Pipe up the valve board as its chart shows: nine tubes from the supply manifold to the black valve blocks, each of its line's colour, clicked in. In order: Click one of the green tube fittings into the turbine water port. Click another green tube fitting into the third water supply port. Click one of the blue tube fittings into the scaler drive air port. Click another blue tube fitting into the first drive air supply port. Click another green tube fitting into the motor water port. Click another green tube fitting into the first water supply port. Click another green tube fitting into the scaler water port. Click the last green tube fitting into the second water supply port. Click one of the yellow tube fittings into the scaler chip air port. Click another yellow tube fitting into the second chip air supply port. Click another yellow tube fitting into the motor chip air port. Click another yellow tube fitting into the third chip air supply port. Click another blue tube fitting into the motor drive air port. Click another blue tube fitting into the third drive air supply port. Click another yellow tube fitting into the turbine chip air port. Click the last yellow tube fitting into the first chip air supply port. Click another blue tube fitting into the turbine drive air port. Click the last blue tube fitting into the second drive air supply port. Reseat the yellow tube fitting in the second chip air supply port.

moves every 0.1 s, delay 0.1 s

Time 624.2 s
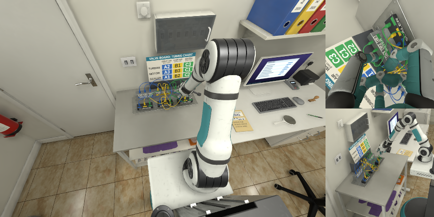C553 R544668425510572568403522492027t500483646i526492608m516521608r488516646l520507593e541542320

R453505514508499505500
R454507515508499505500
R455509516507498505500
R460511515506498505500
R465513514505498505500
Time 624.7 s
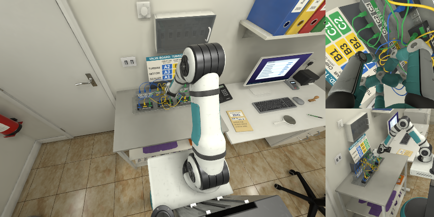C553 R515673434502562579401514492027t500483646i526492608m516521608r488516646l520507593e528551330

R473516513504499504500
R482517511503499503500
R490516509
R496513506500500501500
R499507503
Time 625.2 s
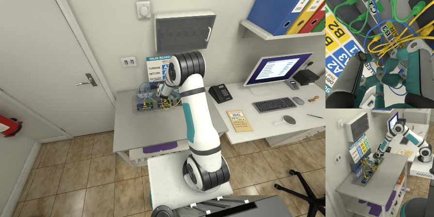C553 R503681441498558582401510491027t500483646i526492608m516521608r488516646l520507593e523559337

R501502500
hold
hold
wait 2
R502499500
R503499500
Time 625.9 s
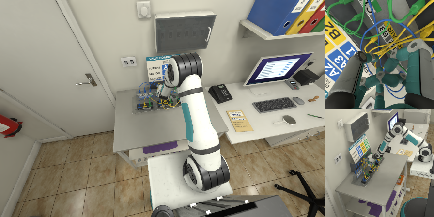C553 R503683442498558581401509491027t500483646i526492608m516521608r488516646l520507593e522561338

hold
hold
hold
R501503503
R501508507
R501510509
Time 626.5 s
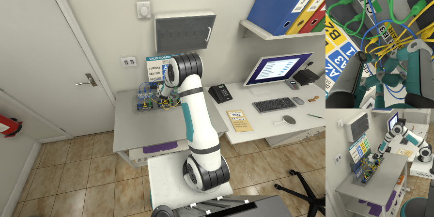C553 R503684443498558581401509491027t500483646i526492608m516521608r488516646l520507593e522563340

R501510509
R501509508
R501508508
R501507506
R501504505
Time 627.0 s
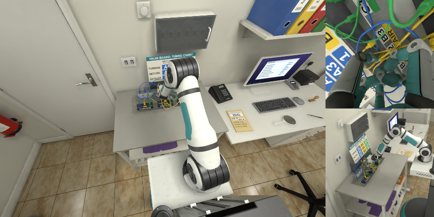C554 R503690448498558581401509491027t500483646i526492608m516521608r488516646l520507593e522569344

R501504504
R501503504
R502503504
R502503504
R501502503
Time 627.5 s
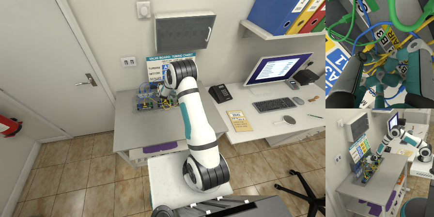C553 R503692451498558581401509491027t500483646i526492608m516521608r488516646l520507593e521571345

hold
hold
hold
Rt500513498r507490497
Rr508489496
Rr508489495
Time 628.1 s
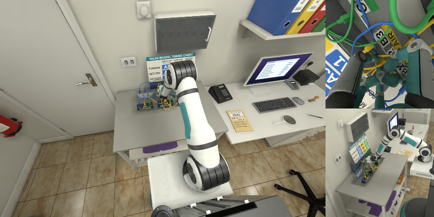C553 R503693452498558581401509491021t500489646i526492608m516521608r490514646l520507593e521572346

Rt500506498r509487492
Rt500512493r509486491
Rt500516488
Rt500517488
Rt500517487
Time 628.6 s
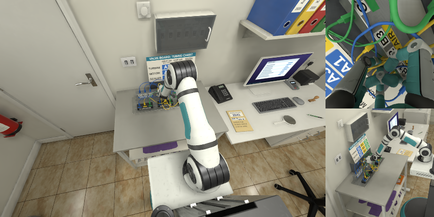C553 R503693452498558582401509491015t500495645i526492608m516521608r493512646l520507593e521572346

Rt500518486
hold
hold
R501498499
R501497499
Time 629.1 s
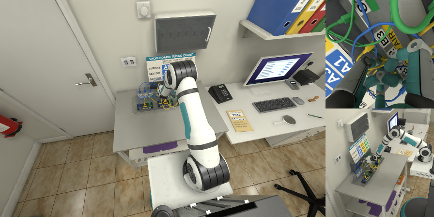C553 R503693452498558582401509491015t500496644i526492608m516521608r493514646l520507593e521572346

R501496499
R501496499
R501496499
hold
hold
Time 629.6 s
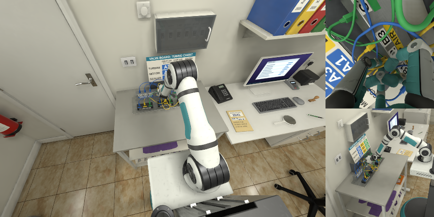C554 R503692451498558581401509491015t500497644i526492608m516521608r495515646l520507593e522571345

R501497499
R501495499
R501493499
R501494499
R501495499
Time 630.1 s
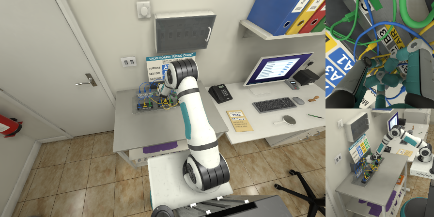C554 R503690451498558581401509491015t500497643i526492608m516521608r495515646l520507593e522570344

R501495499
hold
hold
hold
hold
hold
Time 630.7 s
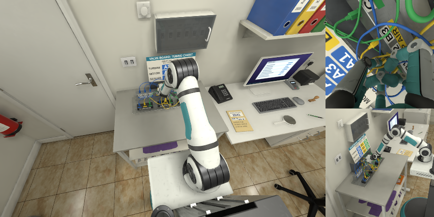C554 R503689451498558581401509491015t500497643i526492608m516521608r495515646l520507593e522569344

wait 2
R501500500501498498500
R501501500502497497500
R501502500502498498500
R501503500
R501504499
